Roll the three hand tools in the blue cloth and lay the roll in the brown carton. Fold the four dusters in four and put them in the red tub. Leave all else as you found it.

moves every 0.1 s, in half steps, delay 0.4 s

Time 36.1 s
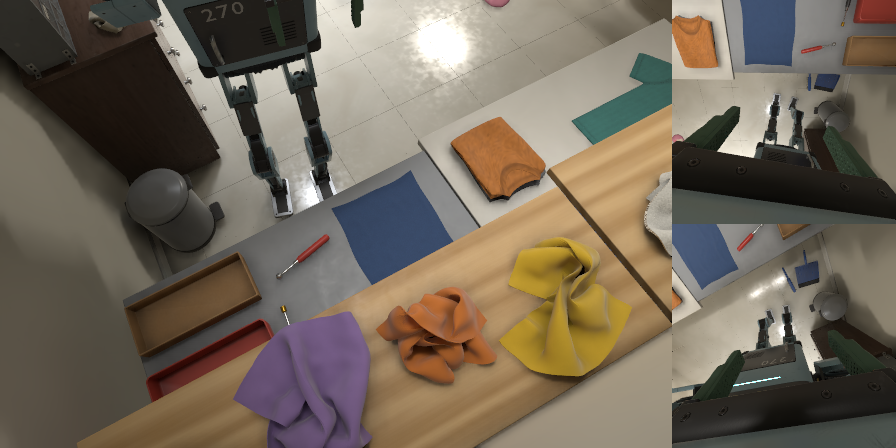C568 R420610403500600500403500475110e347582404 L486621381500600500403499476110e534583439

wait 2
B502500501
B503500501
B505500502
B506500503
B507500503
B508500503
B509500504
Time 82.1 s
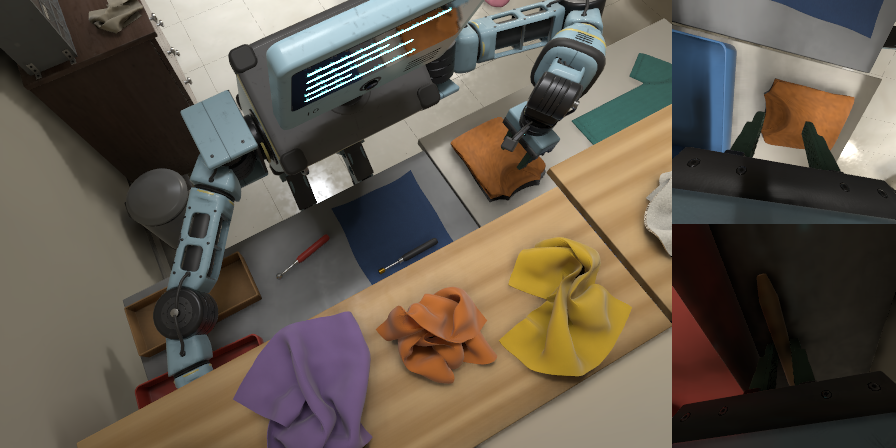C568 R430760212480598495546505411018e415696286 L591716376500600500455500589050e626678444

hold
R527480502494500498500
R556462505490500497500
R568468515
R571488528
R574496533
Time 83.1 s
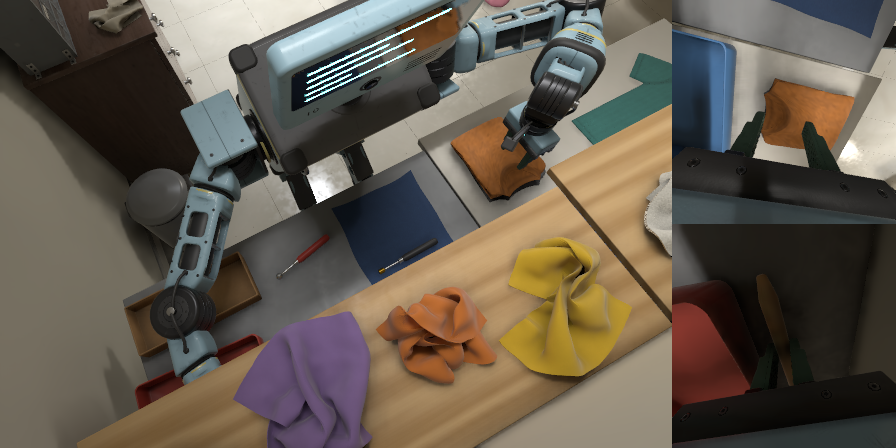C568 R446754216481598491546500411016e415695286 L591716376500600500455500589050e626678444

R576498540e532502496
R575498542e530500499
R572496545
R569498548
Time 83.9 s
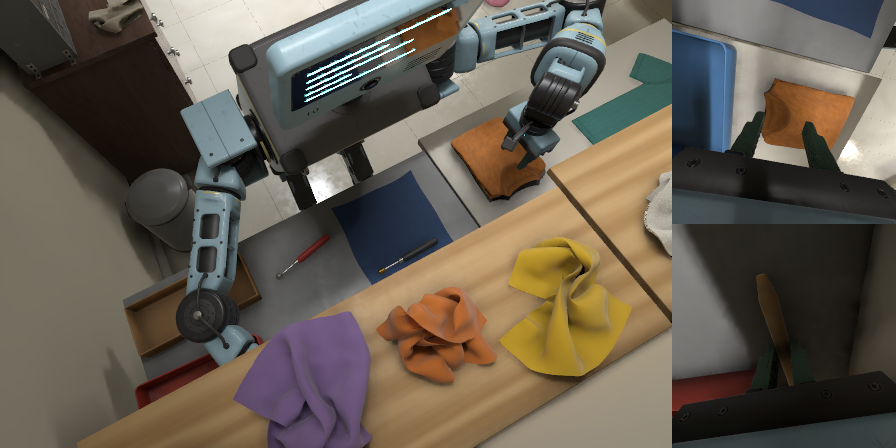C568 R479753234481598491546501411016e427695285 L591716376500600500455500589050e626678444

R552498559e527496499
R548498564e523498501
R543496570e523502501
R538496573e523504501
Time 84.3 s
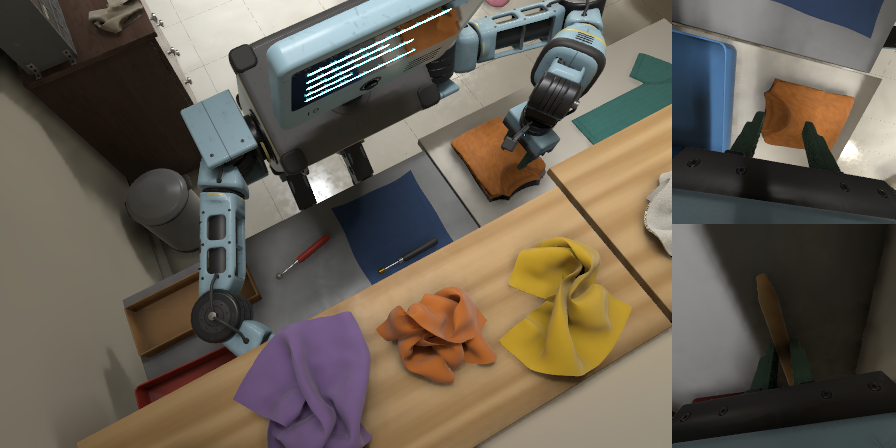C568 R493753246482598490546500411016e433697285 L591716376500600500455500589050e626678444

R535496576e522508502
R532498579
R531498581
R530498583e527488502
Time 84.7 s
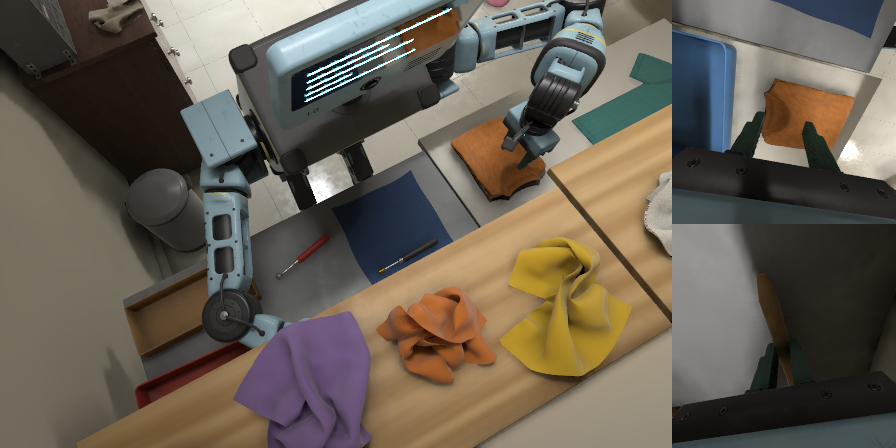C568 R503752261482598490546500411016e438697285 L591716376500600500455500589050e626678444

R530498583e530482502
R527498580e531486503
R525500579e536484504
R527498577e539486507
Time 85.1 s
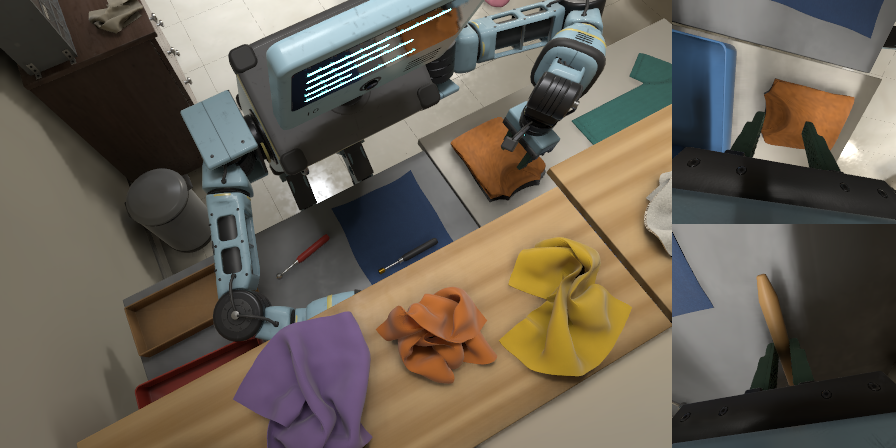C568 R511752278482598490546500411016e442699286 L591716376500600500455500589050e626678444

R528500578e543498510
R525500579e547498513
R523500579e547484513
R521498580e545486515
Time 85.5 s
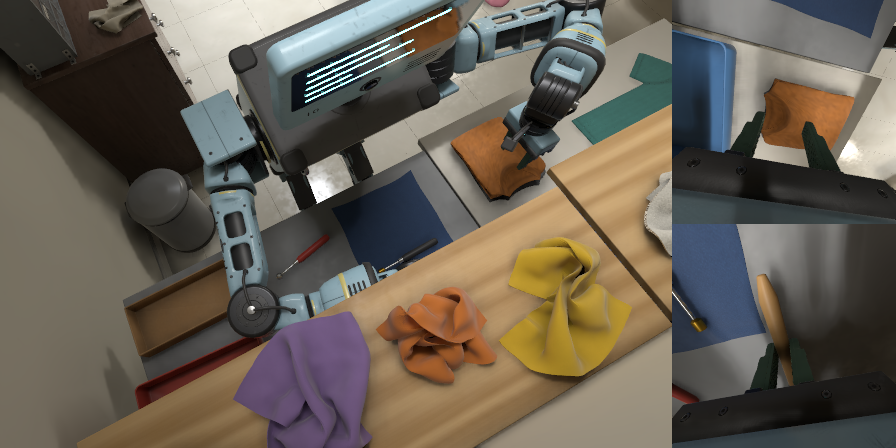C568 R517751296481598490546500411016e450695286 L591716376500600500455500589050e626678444

R520500582e546498517
R520500582500498500500
R517500582
R516500581503498500500
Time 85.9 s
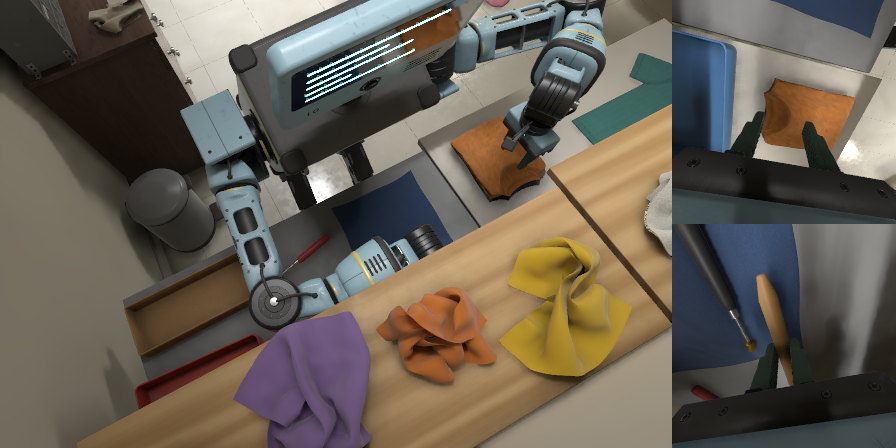C568 R521751311481598490546500411016e460693289 L591716376500600500455500589050e626678444

R514500577e548494527
R508500546e534484518
R503500515500500500500e510494506
hold
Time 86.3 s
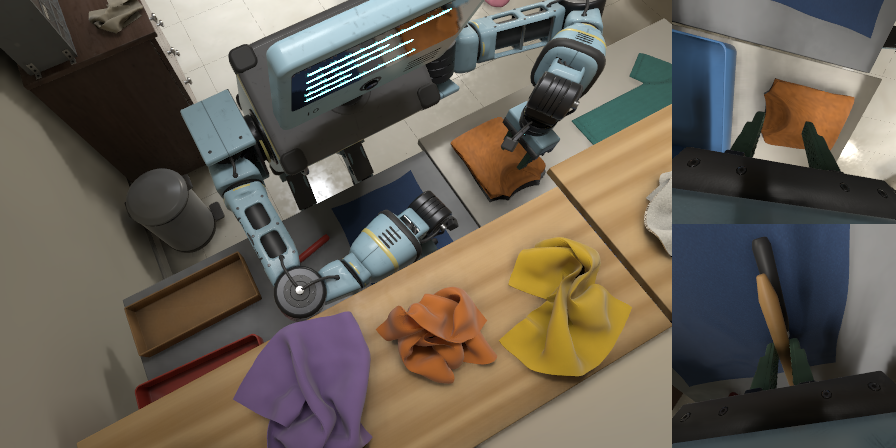C568 R525751330481598490547500412016e471694293 L591716376500600500455500589050e626678444

hold
hold
hold
R504526495
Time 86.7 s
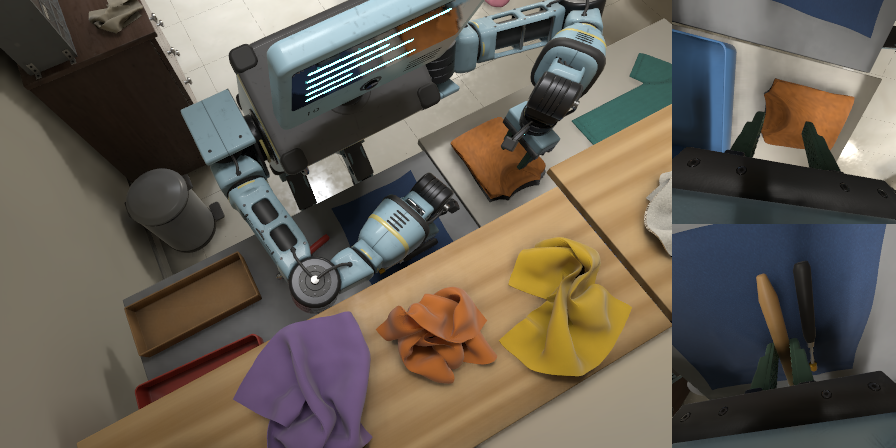C568 R527751340481598490547500412016e477693297 L591716376500600500455500589050e626678444

R506548492
R505536497
R503512500
hold
hold
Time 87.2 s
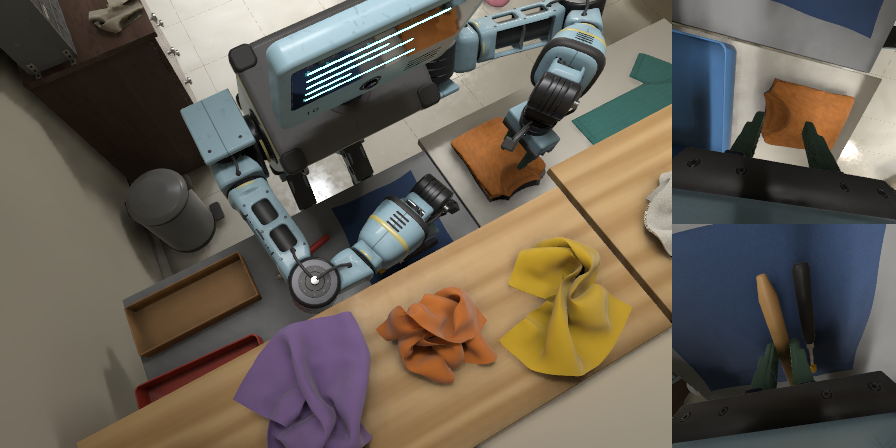C568 R528753340481598491547500412016e477694297 L591716376500600500455500589050e626678444

hold
R500502500
R500504500
R500506500
R500508500
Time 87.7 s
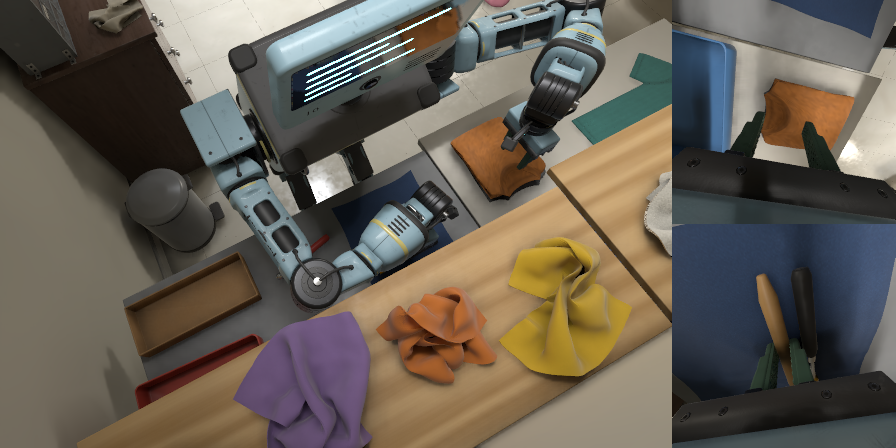C568 R528758339481598491547500412016e477697298 L591716376500600500455500589050e626678444

R500508500
R500506500
R500506500
R500500500
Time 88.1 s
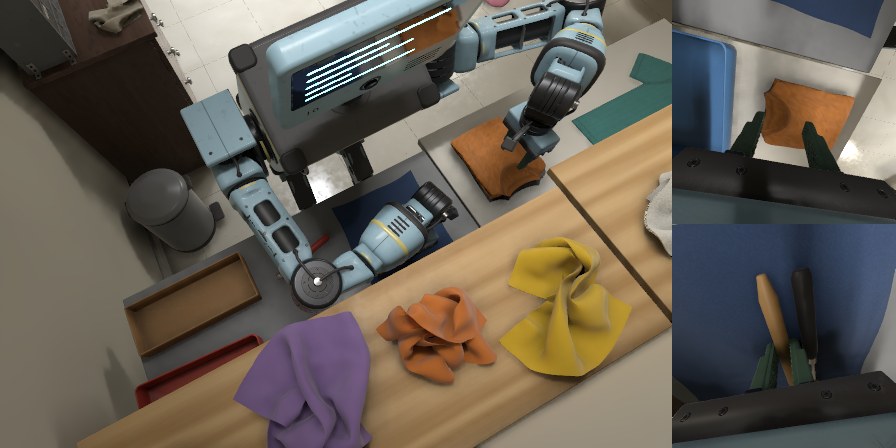C568 R528759339481598491547500412016e477697298 L591716376500600500455500589050e626678444

hold
hold
hold
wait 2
R500500500500500500510
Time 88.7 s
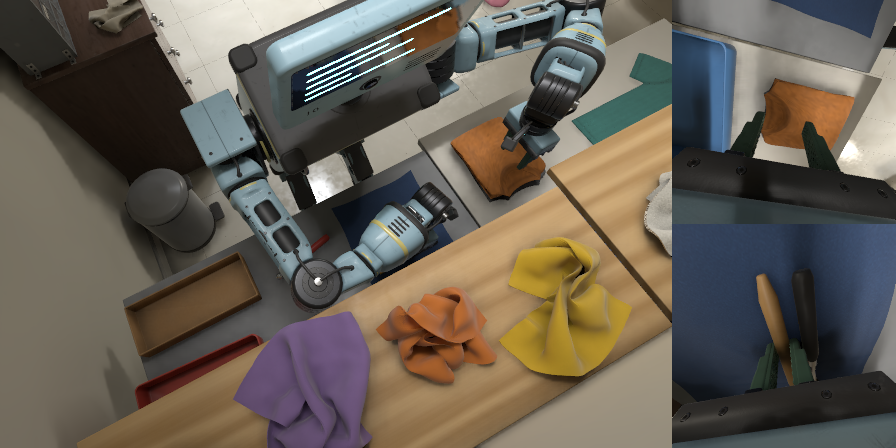C568 R528760339481598491547500412016e477698298 L591716376500600500455500589050e626678444

R500500500500500500507
hold
hold
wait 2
R503472503
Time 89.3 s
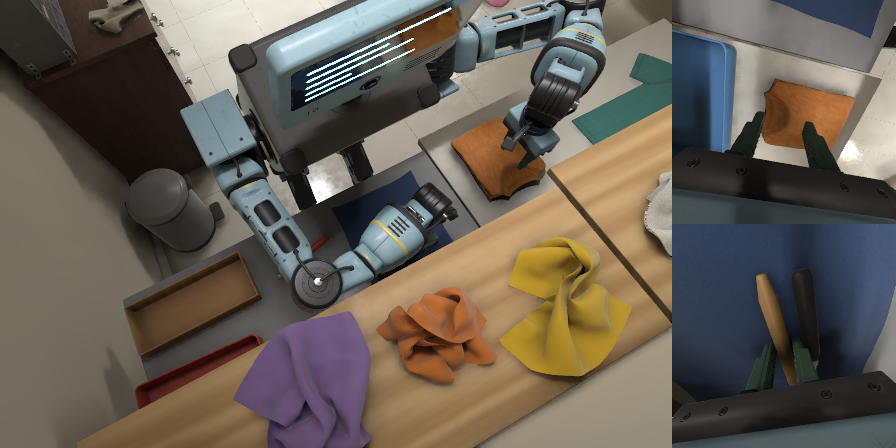C568 R528760339481598490547500412023e477698298 L591716376500600500455500589050e626678444

R505448504498500499500
R499454502501498496500
R486472498505498491500
R465482492506498490500
R448488488506498490500
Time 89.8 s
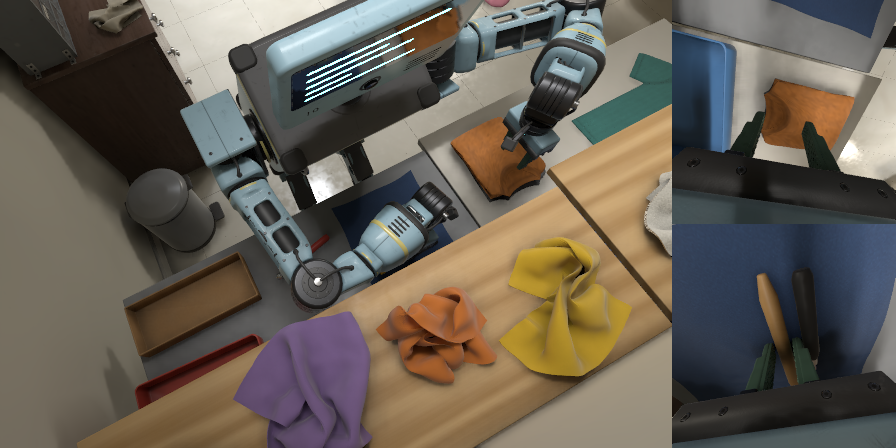C568 R529757340481598491547501412023e477696298 L591716376500600500455500589050e626678444

R430492483506496490500
R422494481505496491500
R447498489504498495500
R483500496
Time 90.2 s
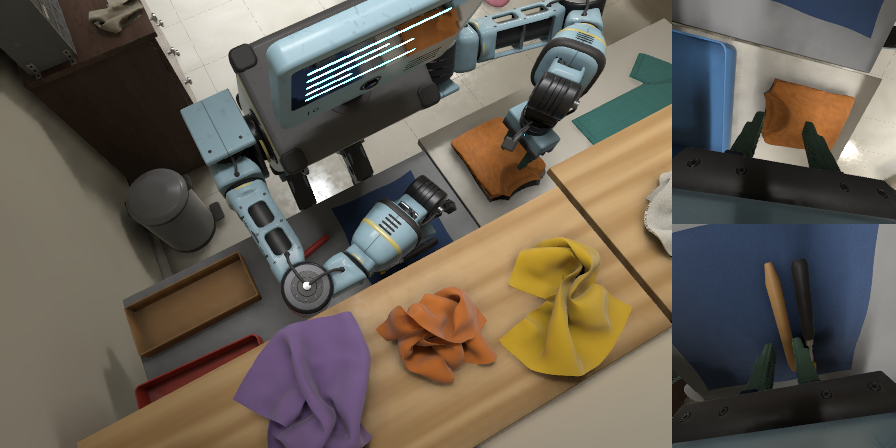C568 R525750339487599493548500412023e472693294 L591716376500600500455500589050e626678444

R500500500
hold
hold
Re498492499
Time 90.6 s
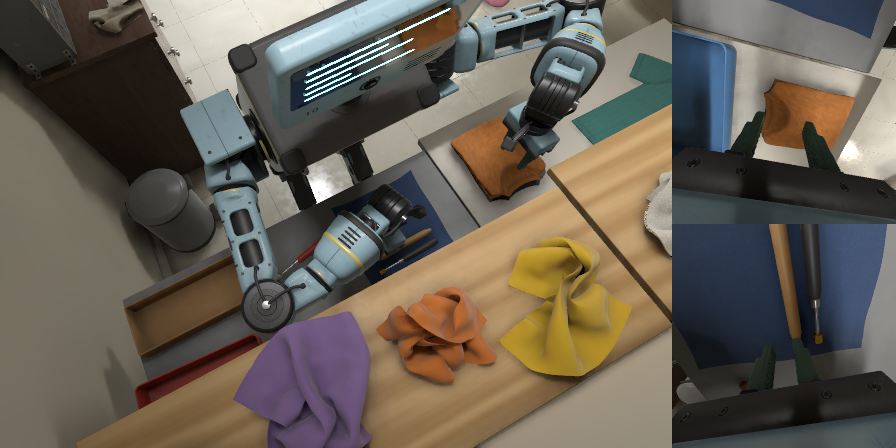C568 R511749336494600496550499413023e456694288 L591716376500600500455500589050e626678444

R500502500 L500502500
Re496492502 Le497494503
Le498488506
Re495488503 Le498482506
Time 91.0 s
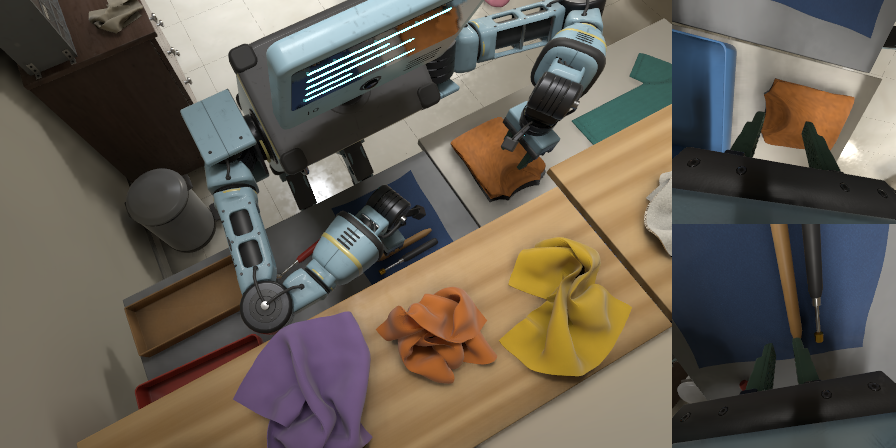C568 R511749336494600496550500414023e455694288 L591716376500600500455500589050e626678444

Re495488503 Le498480506
R500502500e495482503 L500502500e498476506
Re493482505 Le498474506
Re494480508 Le498472506
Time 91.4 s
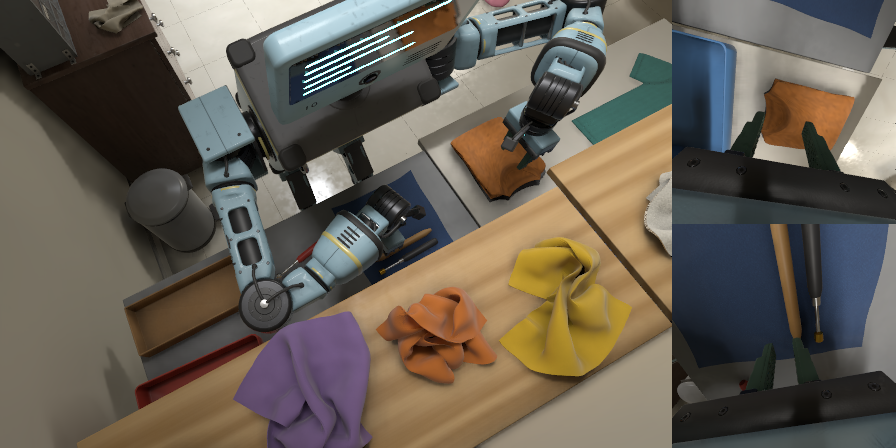C568 R511749336494600496550500414023e455692288 L591716376500600500455500589050e625676444

Re494478508 Le498468506
Re494476508 Le496466505
R500502500501500498500e494474510 Le497466503
Re493474512 L499502502e497466503
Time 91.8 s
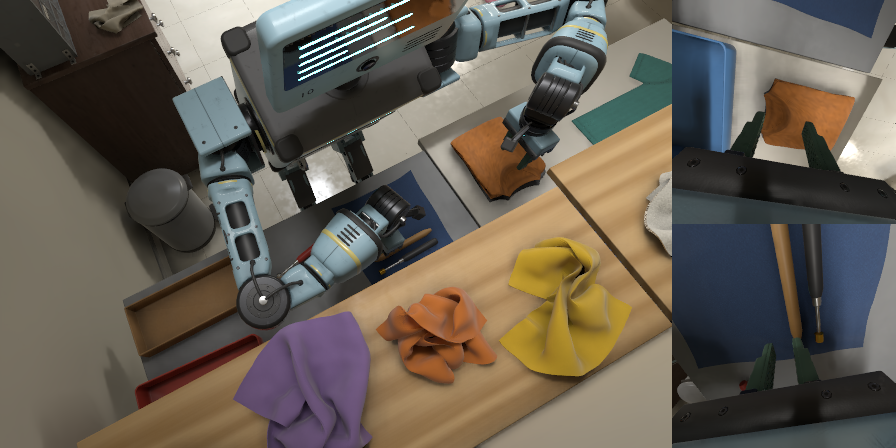C568 R511749336494600496550500413023e454689289 L591716376500600500455500589050e625671445

Re494474513 Le497464503
Re496472515 Le496464502
Re496472517 Le497464500
Re496468520 Le496460499
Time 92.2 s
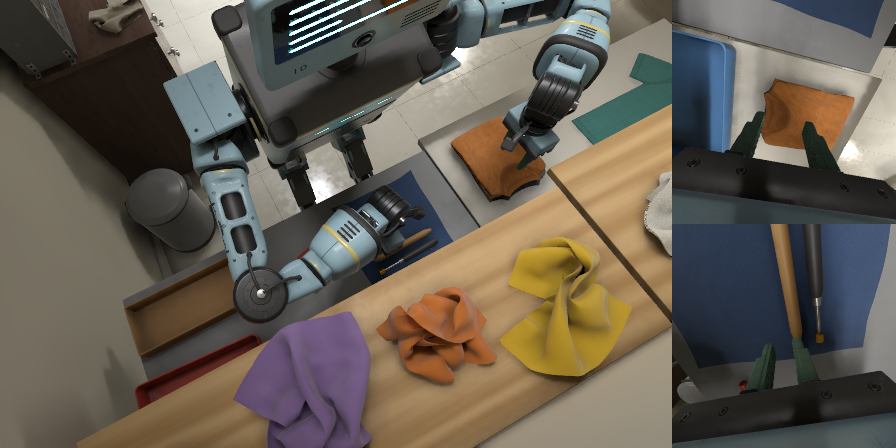C568 R511749336494600496550500413023e453683291 L591716376500600500455500589050e624664446

R499500502e498466522 L500498500e494458498
Re496466523 Le494458498
Re496468523 L499500502e494462498
R500498497500500500500e498472522 Le494468498
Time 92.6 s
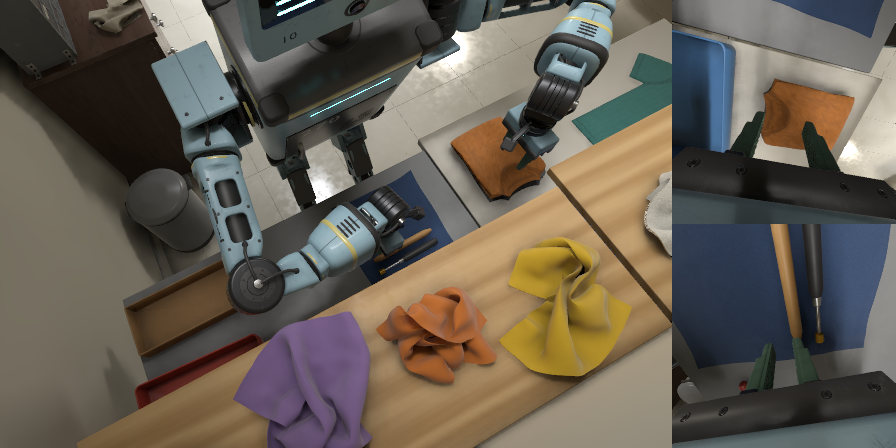C568 R511749336494600497550500413023e452677295 L591717376500600500455500589050e624656446

Re497480519 Le494476498
Re498484514 L500498500e496480499
R500498500 L500496500e497484500
R500496500 Le497490500
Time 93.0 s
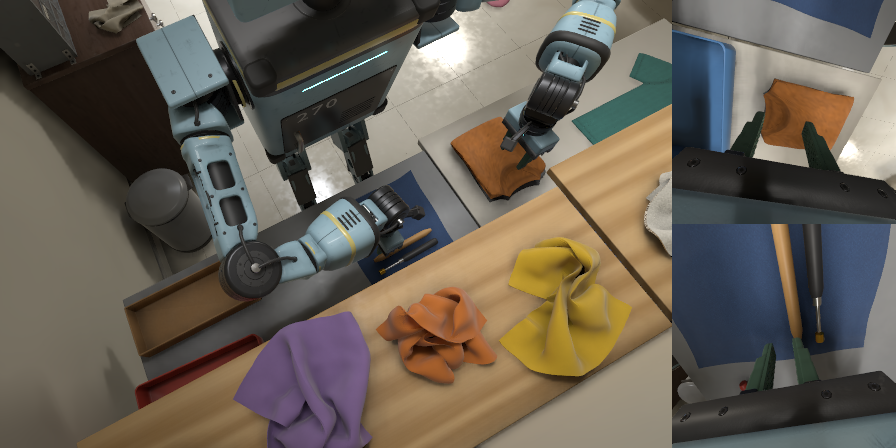C568 R511749336494600497550500413023e451669299 L591716376500600500455500589050e622647446

hold
R501498498
hold
hold
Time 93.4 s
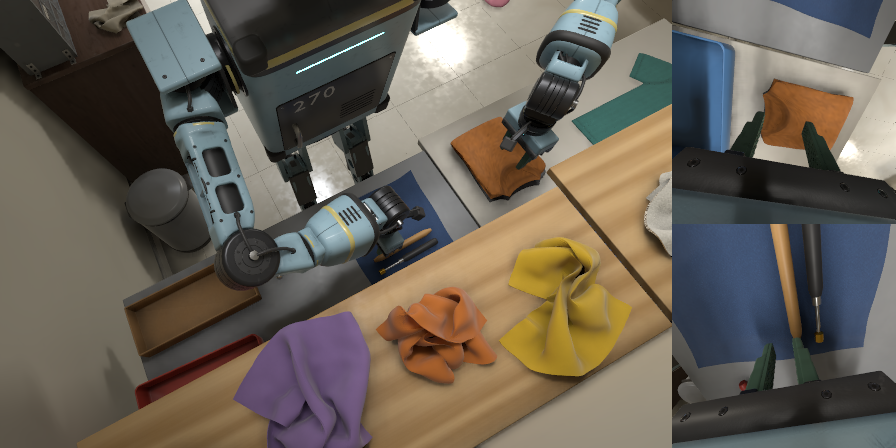C568 R511749336494600497550500413023e451666303 L591716376500600500455500589050e621642445

hold
R465490502500496497512
R429484503501494496500
R417486503503492497500
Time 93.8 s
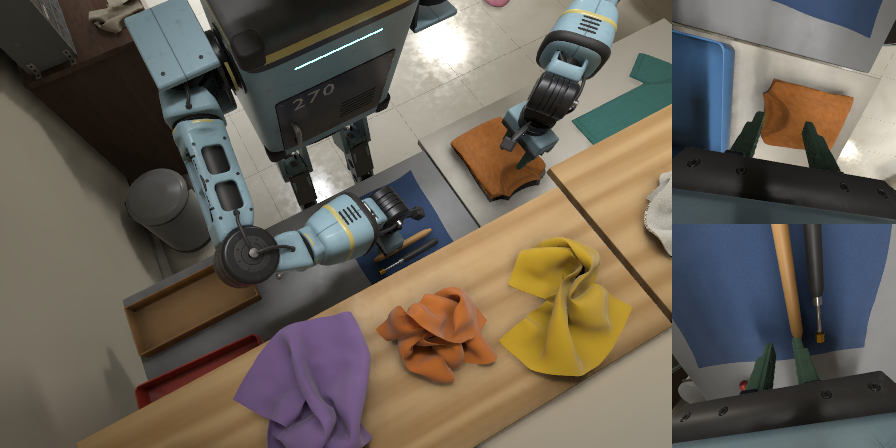C568 R511749336494600497550501413023e451665303 L591716376500600500455500589050e621642445

R417490503503492497500
R419494503504492495500
R421496501504492495500
R419500500503492497500e422486497
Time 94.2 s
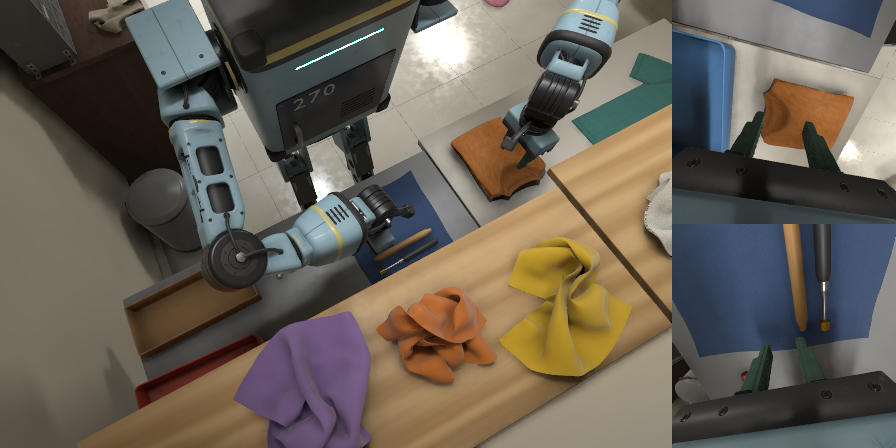C568 R504747336496600497552500415036e444664301 L591716376500600500455500589050e621642445

R419506500501492498500e423486501
R420514498500490500500e424492509
R427520496500490500500e432496513
R454516498500494500500
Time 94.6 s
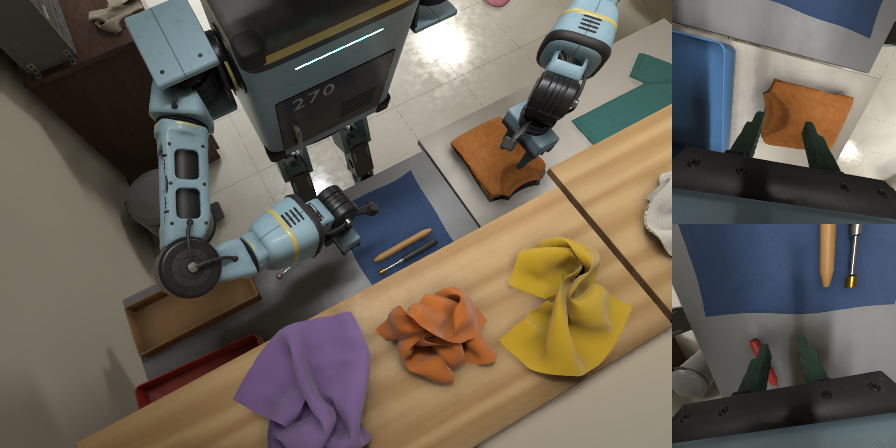C568 R485746336499600499557500418035e425661299 L591716376500600500455500589050e621642445

hold
hold
hold
hold
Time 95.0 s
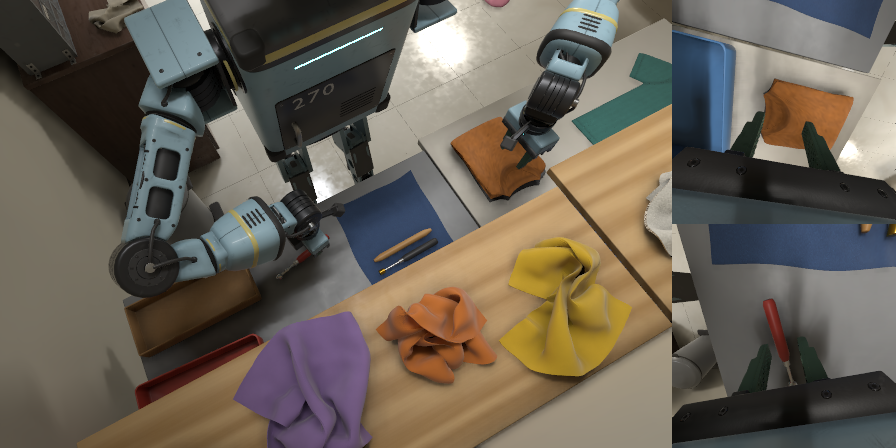C568 R468749336500600500563500422035e408659300 L591716376500600500455500589050e621642445

hold
R498514499
R500528500
R500534500
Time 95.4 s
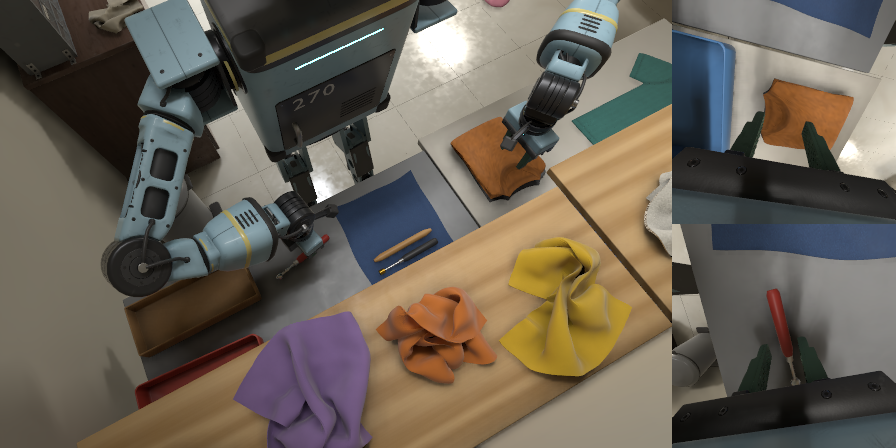C568 R466749336500600500564500423035e407660300 L591716376500600500455500589050e621642445

R500532500500502500500
R500532500
R500530500500502500500
R498518499
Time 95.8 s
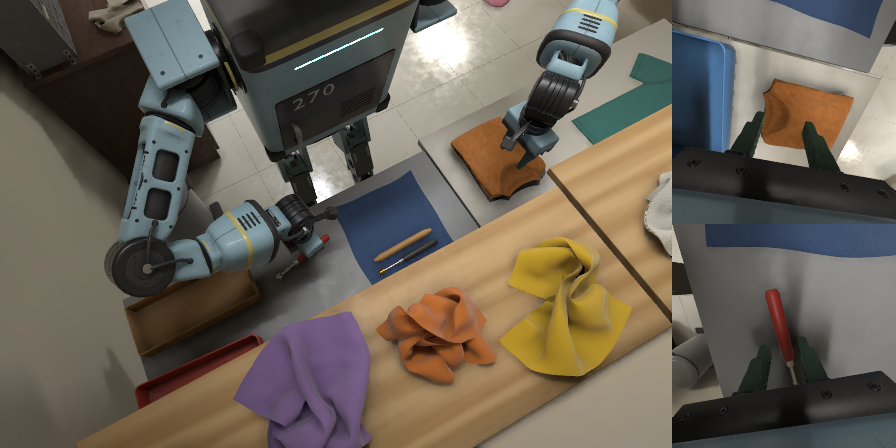C568 R466753336500600500564500423035e407661301 L591716376500600500455500589050e621642445

hold
R500500500
hold
R501500498500500500494
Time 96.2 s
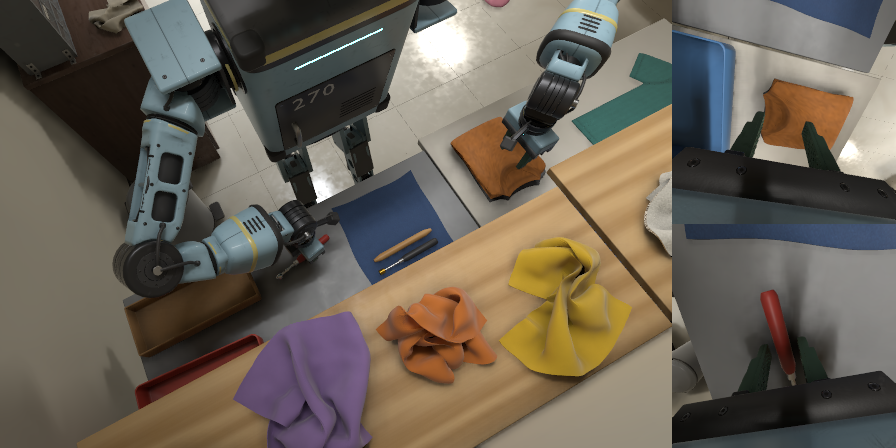C568 R466760336500600500562500422035e409666302 L591716376500600500455500589050e621642445

hold
R500500500500500500494
R500500500500500500494
hold
R500498500500500500494
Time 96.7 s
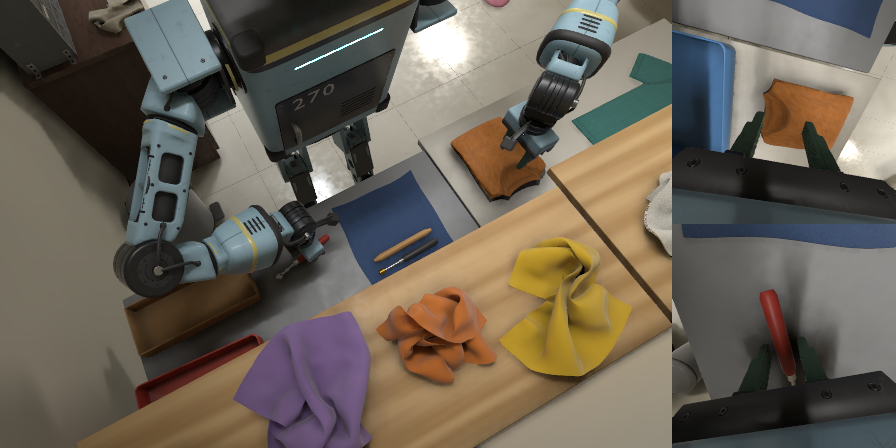C568 R466760336500600500562500422029e409666302 L591716376500600500455500589050e621642445

hold
R500500500500500500494
hold
R500500500500500500494
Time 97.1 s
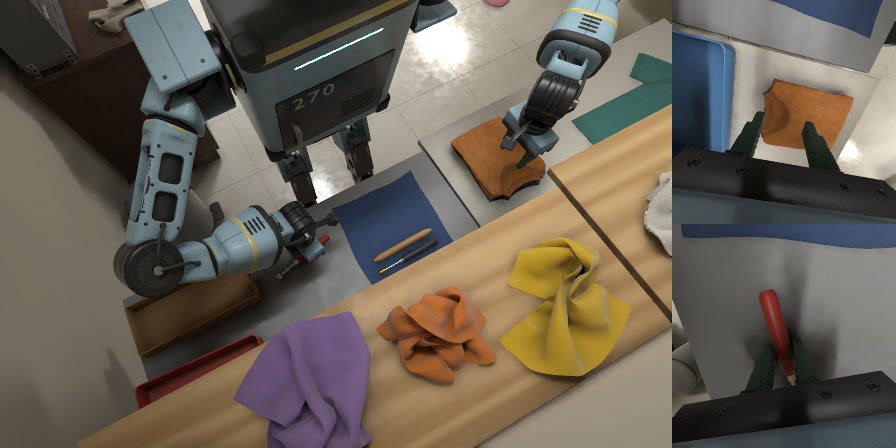C568 R466760336500600500562500422023e409666302 L591716376500600500455500589050e621642445

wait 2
R517466501
R536438504
R549450504500502500500e543478486
R556478508500506500500
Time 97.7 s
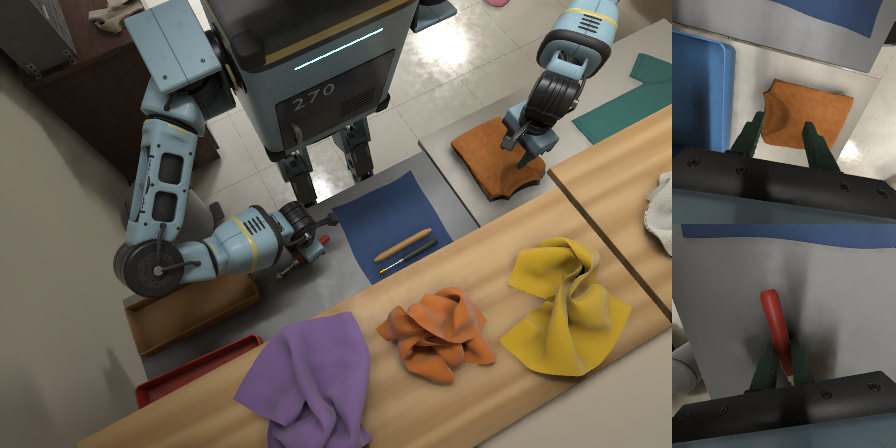C568 R466760336500600500562500422018e409666302 L591716376500600500455500589050e621642445

R565490510500508500500
R575494511500508500500
R581496513500508500500
R585496514498508499500
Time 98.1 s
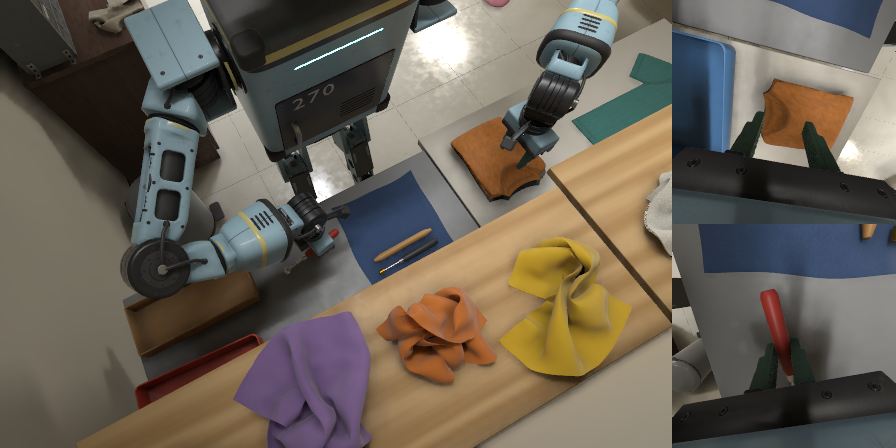C568 R473752336500600500562500421018e414662300 L591716376500600500455500589050e621642445

R588498516498506499500e583510513
R587498518500506500500e584508515
R585498517500508500500e577510520
R581500518501508498500e569514524
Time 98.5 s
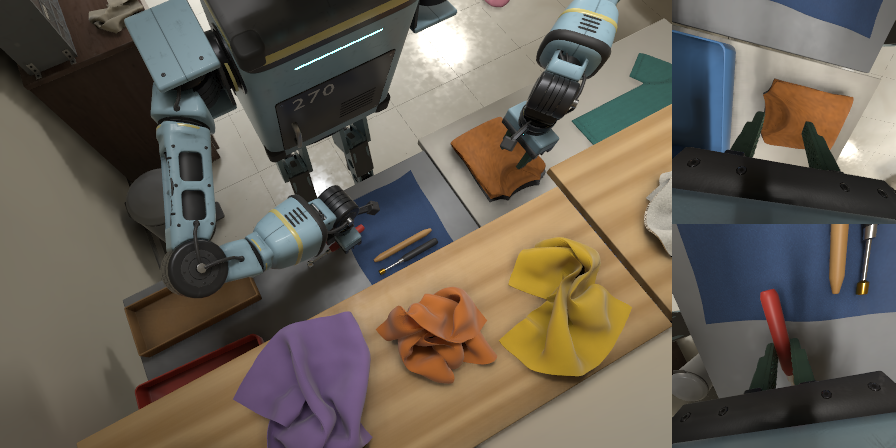C568 R491750339500600500556500417018e429665300 L591716376500600500455500589050e621642445

R577506517500506497500e565514528
R571520518498506499500 L500500500
R568534518498506499500
R563542519500504500500
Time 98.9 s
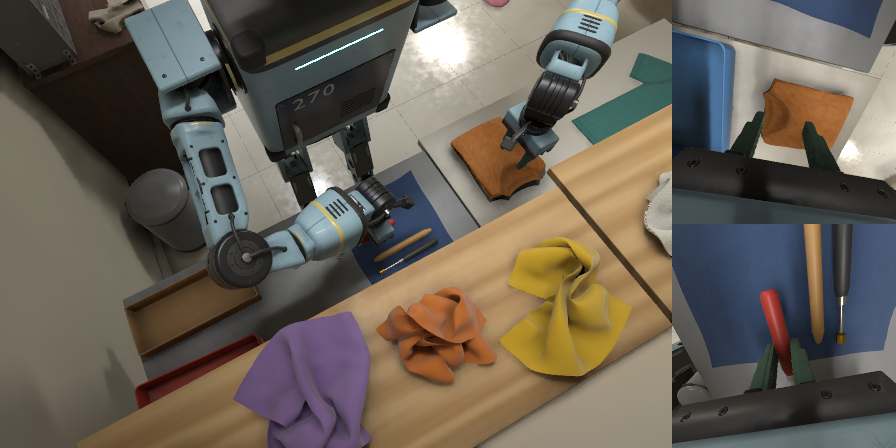C568 R508750343499600500552500415018e447668303 L591716376500600500455500589050e621642445

R538528511
hold
R498500499500500497500
R498500499
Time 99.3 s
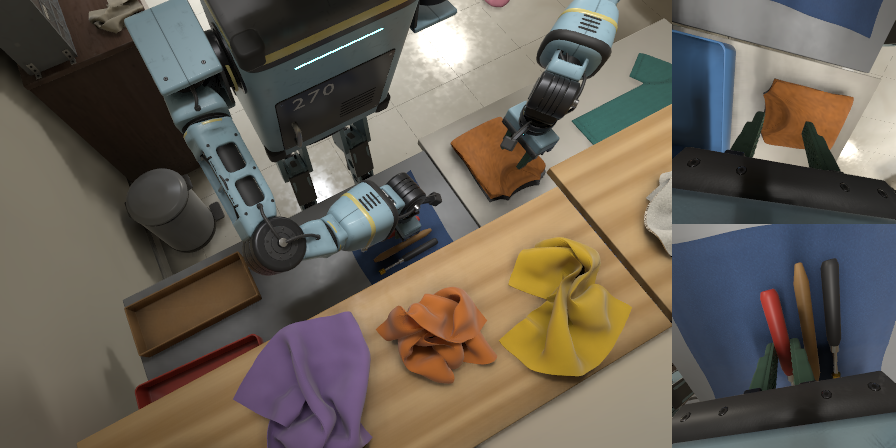C568 R526755348499600500548500412018e461672311 L591716376500600500455500589050e621642445

hold
R500502500
R500504500
R500506500
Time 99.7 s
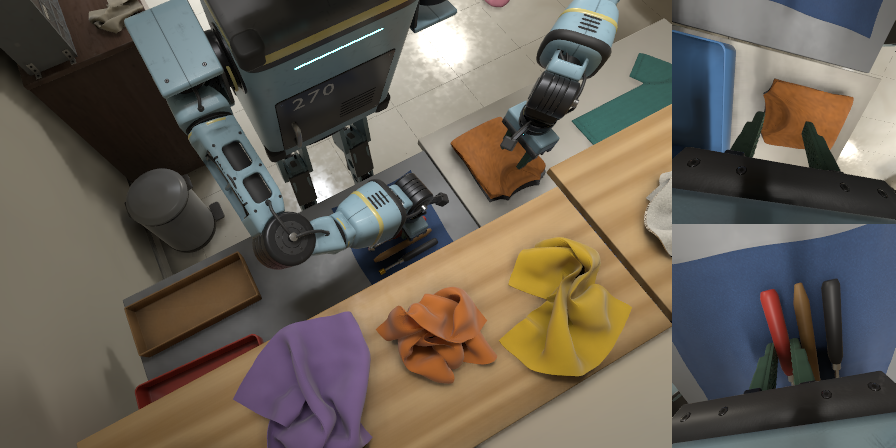C568 R529757348500600499547499412018e465675314 L591716376500600500455500589050e621642445

R500506500
R500506500
R500506500
R500506500
